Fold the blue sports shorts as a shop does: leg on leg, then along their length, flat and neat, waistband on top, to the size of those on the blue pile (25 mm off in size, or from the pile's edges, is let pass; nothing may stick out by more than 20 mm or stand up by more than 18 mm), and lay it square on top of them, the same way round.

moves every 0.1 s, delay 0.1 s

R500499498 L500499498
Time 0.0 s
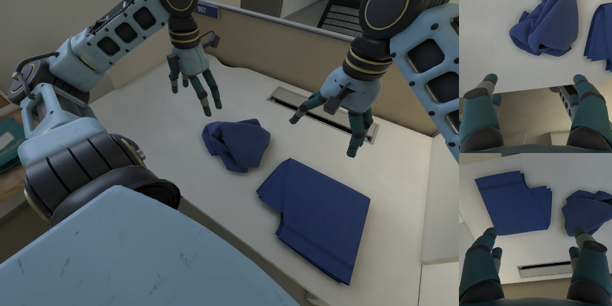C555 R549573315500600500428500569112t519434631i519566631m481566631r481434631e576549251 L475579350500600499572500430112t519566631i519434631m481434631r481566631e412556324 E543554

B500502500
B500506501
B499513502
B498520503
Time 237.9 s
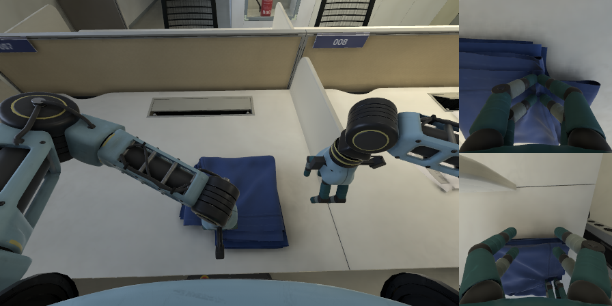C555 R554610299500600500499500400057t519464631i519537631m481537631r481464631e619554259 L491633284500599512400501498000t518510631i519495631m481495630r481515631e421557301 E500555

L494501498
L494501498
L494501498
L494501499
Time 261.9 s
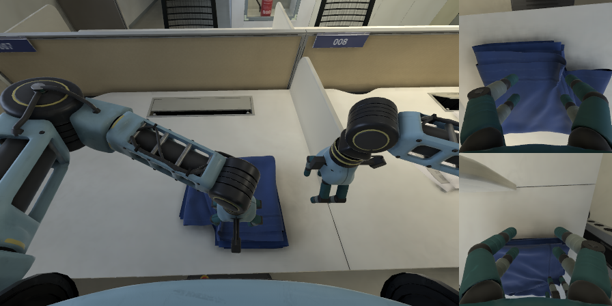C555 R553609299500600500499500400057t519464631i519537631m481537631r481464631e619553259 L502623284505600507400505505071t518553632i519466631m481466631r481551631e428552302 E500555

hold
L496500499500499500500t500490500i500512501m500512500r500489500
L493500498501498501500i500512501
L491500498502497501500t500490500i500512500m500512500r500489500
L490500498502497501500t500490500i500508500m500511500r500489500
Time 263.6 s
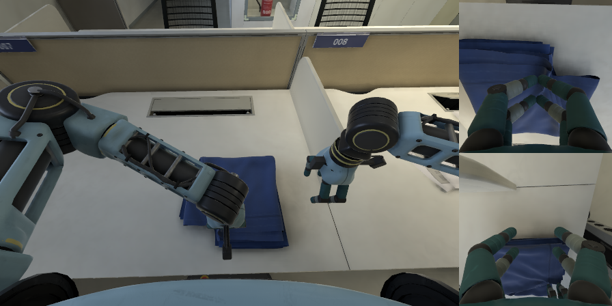C555 R553609299500600500499500400057t519464631i519537631m481537631r481464631e619553259 L495627283502599512400502498003t518512629i519492628m481492629r481510629e425553302 E500555

L493508499
L492507499
L492507499
L493508499
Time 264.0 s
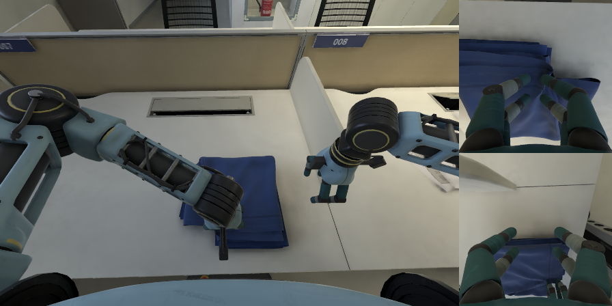C555 R553609299500600500499500400057t519464631i519537631m481537631r481464631e619553259 L493630283502599512400502498014t518515631i519485631m481485631r481515631e423554302 E500555

L494509499
L494510500
L495509499
L496508499
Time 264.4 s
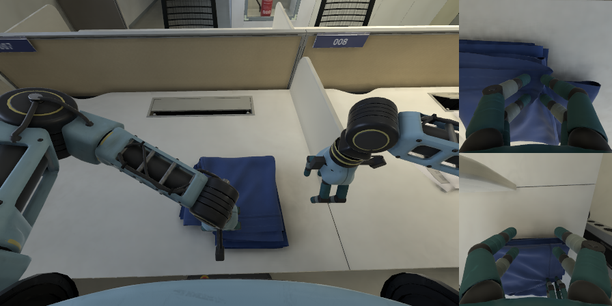C555 R553609299500600500499500400057t519464631i519537631m481537631r481464631e619553259 L491633283502599512400502498015t518515631i519485631m481484631r481515631e422555301 E500555

L498507499
L499506499
L499504499t501501501
hold
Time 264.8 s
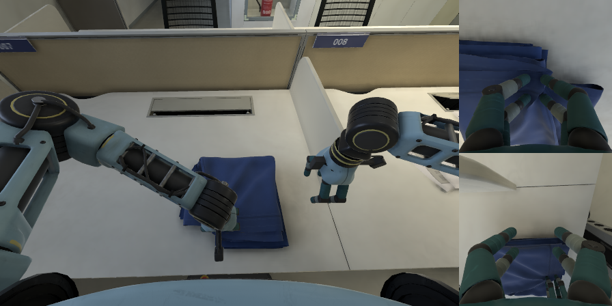C555 R553609299500600500499500400057t519464631i519537631m481537631r481464631e619553259 L491635283502599512400502498014t518515630i519484631m481484631r481515631e421557301 E500555

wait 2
L498502500496500500500
L499503500494500500500
L499503500494500500500
Lt500502501
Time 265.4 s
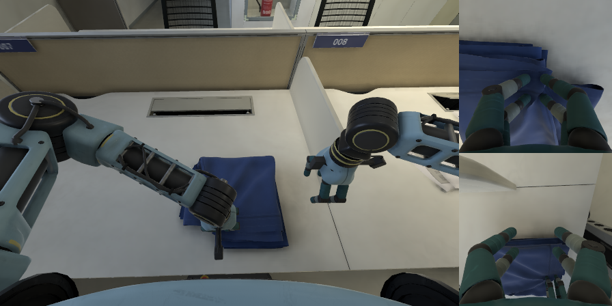C555 R553610299500600500499500400057t519464631i519537631m481537631r481464631e618553259 L491635283502600509400502498014t519515631i519484631m481484631r481515631e420557301 E500555

Lr500501501
hold
hold
Lr500510500
hold
